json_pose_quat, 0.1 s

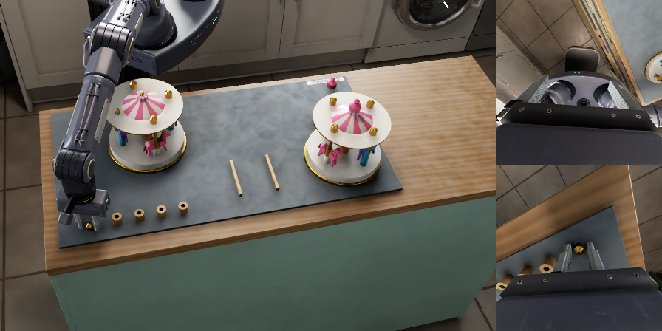R 269 -788 24, 0 0 -100, -95 -32 0, 27. L 304 54 423, 0 0 -100, 0 -100 0, 110. Base. Camera 919 -1418 1276, -24 60 -76, 90 42 6
{"right": {"position": [0.269, -0.788, 0.024], "rotation": [0.000, 0.812, -0.583, -0.002], "gripper": 0.027}, "left": {"position": [0.304, 0.054, 0.423], "rotation": [0.001, -1.000, 0.000, 0.001], "gripper": 0.110}, "base": [0.000, 0.000, 0.000]}

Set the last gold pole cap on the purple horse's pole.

{"right": {"rotation": [0.000, 0.812, -0.583, -0.001], "gripper": 0.000}, "left": {"rotation": [0.000, -1.000, 0.000, 0.001]}}
